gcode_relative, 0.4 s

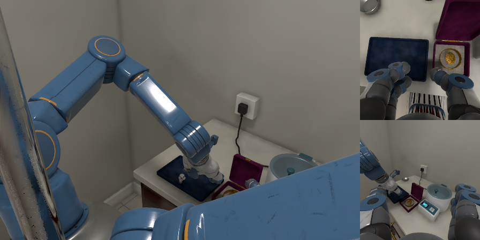R 396 -209 263, 75 66 -7, 66 -75 1, 115, tips 0 -72 116, 15 70 117, -15 70 117. L 473 54 95, 46 11 -88, 13 -99 -5, 31, tips 0 28 115, 15 -26 117, -15 -26 117. Camera -118 -349 716, 65 56 -52, 65 -76 1

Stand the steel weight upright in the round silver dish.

T2 G91 G1 X-21.6 Y66.1 Z-2.3 A2.5 B-1.2 C-6.4 S32.1
